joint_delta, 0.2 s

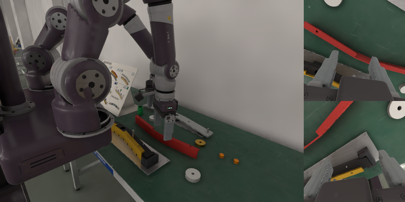R joints 1 17 23 127 4 13 18, 328 -190 127, 0 2 -100, -40 -92 -1, 90. L joints -31 36 19 85 0 40 47, 440 -38 136, 0 0 -100, 27 -96 -1, 60. Torso joints 734. Base. Camera -69 -565 453, 63 69 -37, 74 -67 2

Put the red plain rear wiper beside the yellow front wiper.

R600519490468454520285500 L472510512501503477771500 B500500500
